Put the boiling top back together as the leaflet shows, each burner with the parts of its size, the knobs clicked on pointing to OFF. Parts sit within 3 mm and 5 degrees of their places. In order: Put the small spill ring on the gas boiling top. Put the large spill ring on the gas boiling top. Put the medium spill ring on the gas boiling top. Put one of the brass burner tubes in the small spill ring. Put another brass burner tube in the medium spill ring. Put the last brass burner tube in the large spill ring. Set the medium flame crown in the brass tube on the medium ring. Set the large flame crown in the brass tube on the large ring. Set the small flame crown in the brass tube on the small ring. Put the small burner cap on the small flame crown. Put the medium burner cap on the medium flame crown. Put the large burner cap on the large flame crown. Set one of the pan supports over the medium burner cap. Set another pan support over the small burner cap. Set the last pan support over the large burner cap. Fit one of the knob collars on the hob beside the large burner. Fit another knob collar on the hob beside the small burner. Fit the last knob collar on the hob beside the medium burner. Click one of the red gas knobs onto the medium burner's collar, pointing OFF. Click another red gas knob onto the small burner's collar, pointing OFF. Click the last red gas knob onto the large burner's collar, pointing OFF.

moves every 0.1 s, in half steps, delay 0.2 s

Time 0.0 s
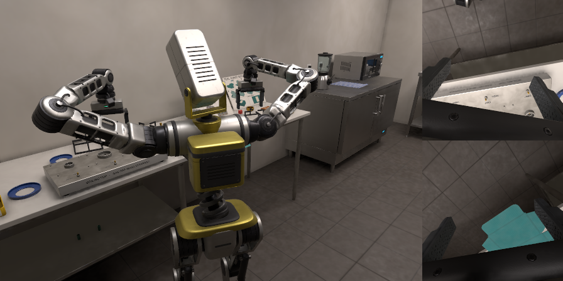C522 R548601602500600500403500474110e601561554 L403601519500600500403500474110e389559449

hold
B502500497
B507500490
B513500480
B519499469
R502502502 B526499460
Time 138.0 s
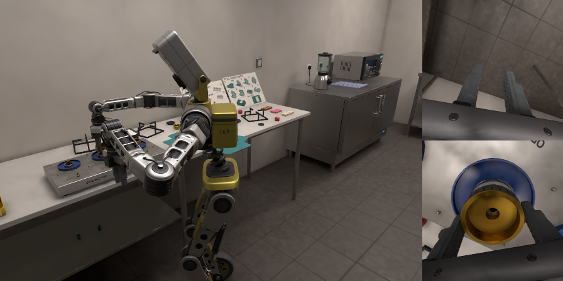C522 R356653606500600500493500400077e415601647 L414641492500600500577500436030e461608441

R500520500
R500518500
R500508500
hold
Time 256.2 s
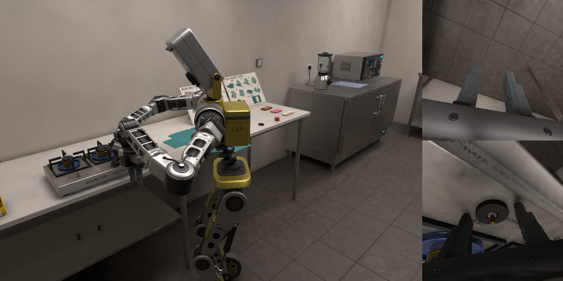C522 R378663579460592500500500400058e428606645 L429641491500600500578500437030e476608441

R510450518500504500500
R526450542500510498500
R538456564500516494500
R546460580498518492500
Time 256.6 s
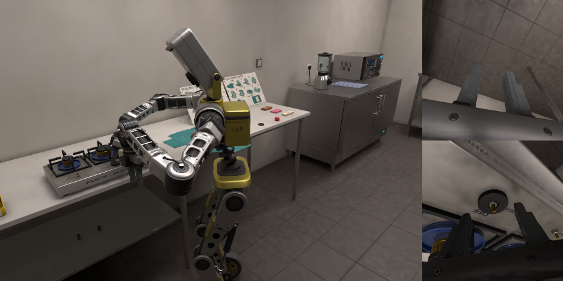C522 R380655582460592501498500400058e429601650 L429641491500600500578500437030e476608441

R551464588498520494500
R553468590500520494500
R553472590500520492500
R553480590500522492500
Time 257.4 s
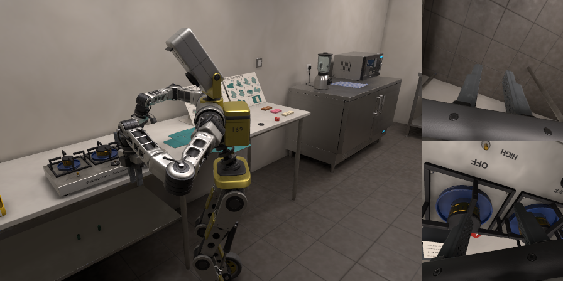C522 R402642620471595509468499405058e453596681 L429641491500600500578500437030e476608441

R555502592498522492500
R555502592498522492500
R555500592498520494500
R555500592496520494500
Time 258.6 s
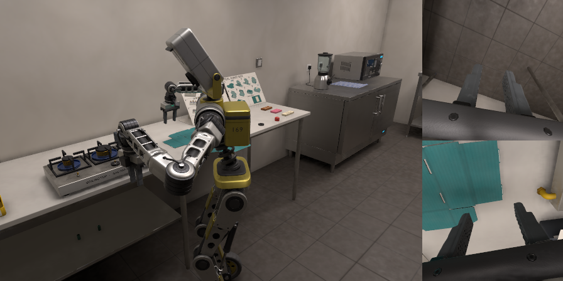C522 R439642682489599510427499431058e516595694 L429641491500600500578500437030e476608441

R553498590496520496500
R553500590494520496500e538500486
R555500590494522496500e524504490
R555500590496522496500e518502492
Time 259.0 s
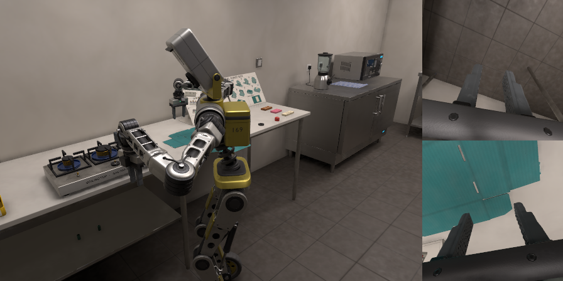C522 R451642702494600507417500444058e527595691 L429641491500600500578500437030e476608441

R553500590496520496500e508498496
R553500590496522496500e500498500
R549498584496520498500e496500502
R544498572496516498500
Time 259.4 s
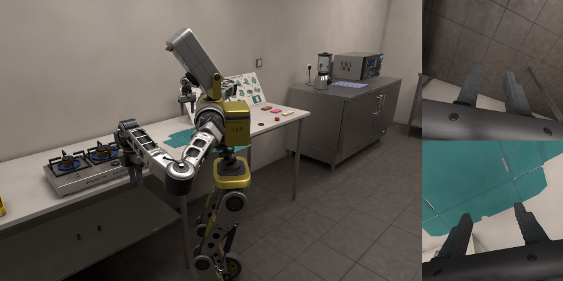C522 R464642722498600503409500458058e529595690 L429641491500600500578500437030e476608441

R534500556496514498500
R522500540498510498500
R512500524
R504500510502502500500
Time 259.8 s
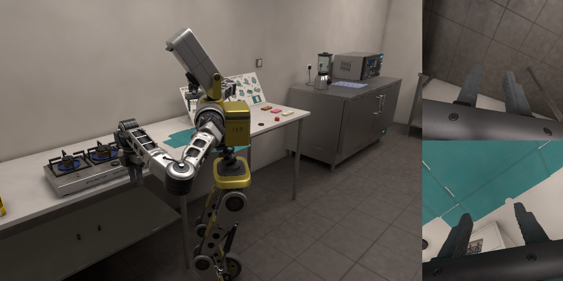C522 R472642736499600500405499469058e528595690 L429641491500600500578500437030e476608441

hold
hold
B499500500
B490500502
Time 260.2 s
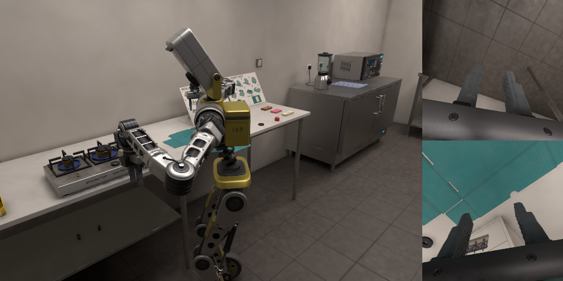C522 R474642739500600500404500472058e527594691 L429641491500600500578500437030e476608441

B476500505
B463500507
B459500507
B467500506
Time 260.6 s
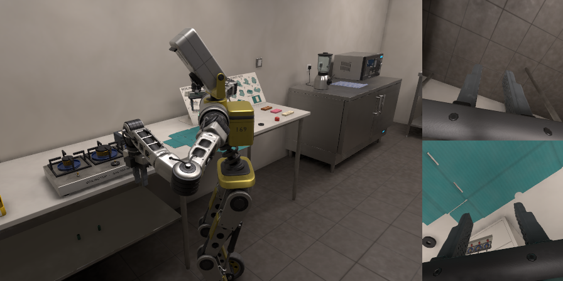C522 R481642739500600500405500470058e534594691 L439641490500600500578500438030e486608440

B483500503
B496500496
B502500485
B502500471
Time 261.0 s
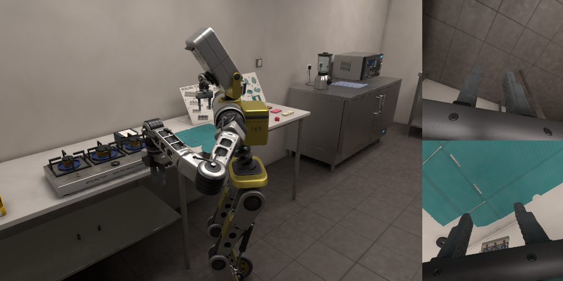C522 R489642739500600500405500470058e543594691 L449641490500600500579500438030e497608440

R504500500 B501500457
R504500500 L500500502 B500500446
R502500500 L498500502 B500500438
R502500500 B499500432
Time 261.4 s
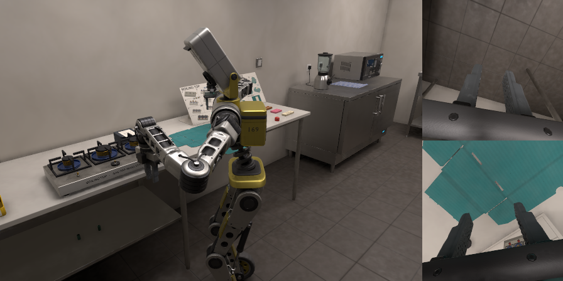C522 R510642742500600500402500482058e558594688 L439641500500600500571500429030e481608445

B499500429
R502500500 B500500428
B500500431
B500500437
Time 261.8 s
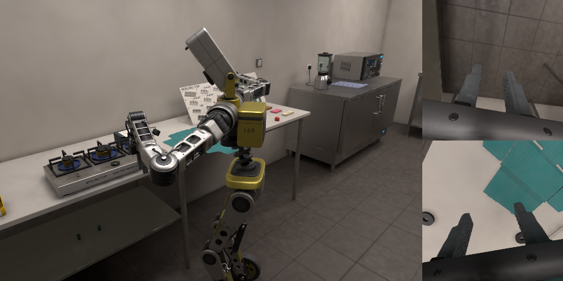C522 R549642742500600500400500503058e584594679 L427641521500600500554500416030e456608459

B500500446
B500500456
R496500500 B500500468
L500500498 B500500482
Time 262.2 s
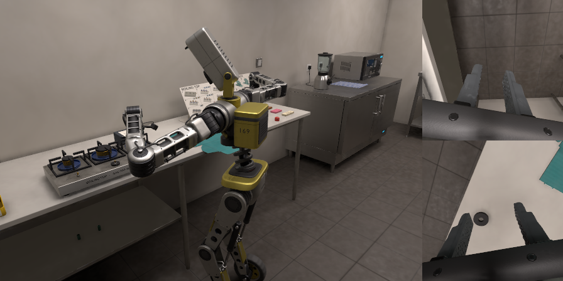C522 R577642737500600500402500519058e599594670 L421641538500600500540500408030e441608470

R498500502
R498498502 L500500498
hold
R500500500
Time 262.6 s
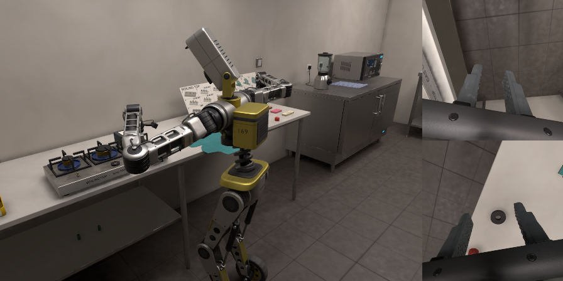C522 R584642735500600500403500523058e605594666 L420641543500600500535500407030e436608476

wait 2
R506514516504504498504
R512532534508508498500
R516550552512510496500
R520560564516512496500
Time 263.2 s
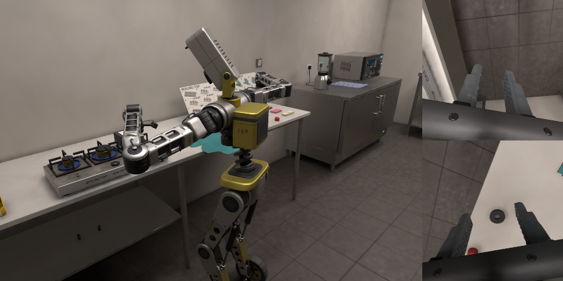C522 R585644737501600502403500525062e604594667 L420641543500600500535500407030e436608476

R522566566518514494500
R522566562516514494500
R518560552514512496500
R514552540510508496500
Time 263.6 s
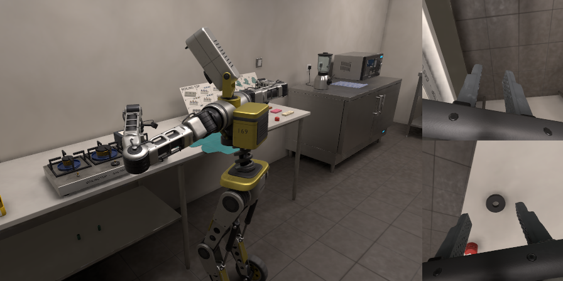C522 R589657751505599513406500535062e598596674 L420641543500600500535500406030e436608476

R508540524506504498500
R502528512504502498500
R502514504
hold
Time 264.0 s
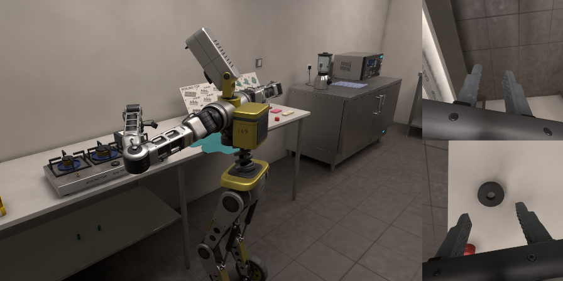C522 R591667758508598518408500539062e594597678 L420641543500600500535500407030e436608476

hold
hold
R498514496
R498528492e500510498
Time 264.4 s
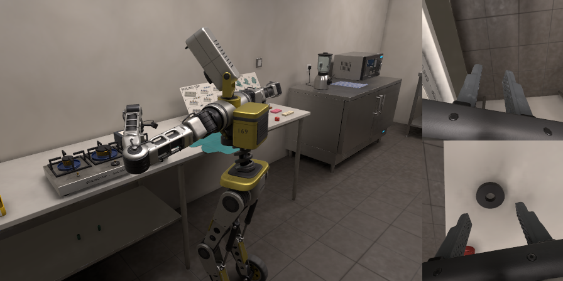C522 R592669758508598519408500540062e594597678 L420641543500600500535500407030e436608476

R496532494
R498528496
R500522498
R500518500
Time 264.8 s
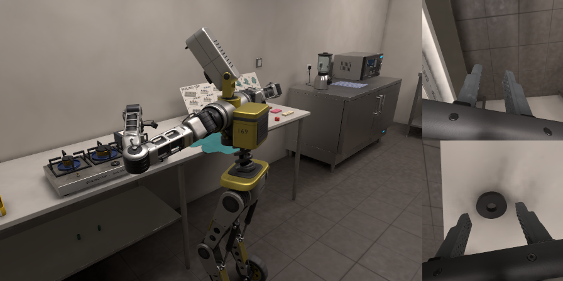C522 R591675757508598519408500540062e593598679 L420641543500600500535500406030e436608476

hold
R500502500
hold
R500500500500500500460
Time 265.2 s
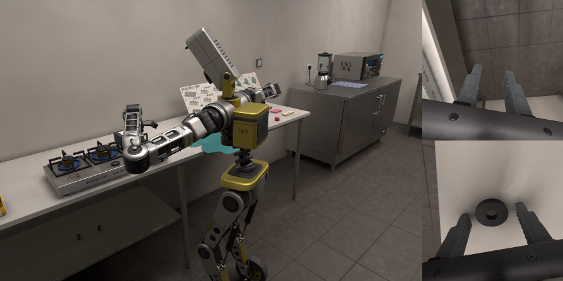C522 R591678757509598519408500540062e592599679 L420641543500600500535500406030e436608476

R500500500500500500460
R500500500500500500460
R500500500500500500490
R500500500500500500490
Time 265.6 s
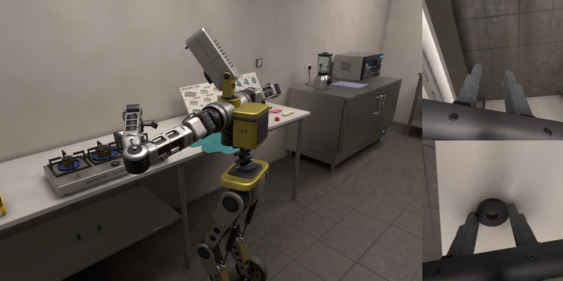C522 R591678757509598519408500540041e592599679 L420641543500600500535500406030e436608476

R500500500500500500490
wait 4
R488484496
R470466492
R442458484
R416462477
R404466473
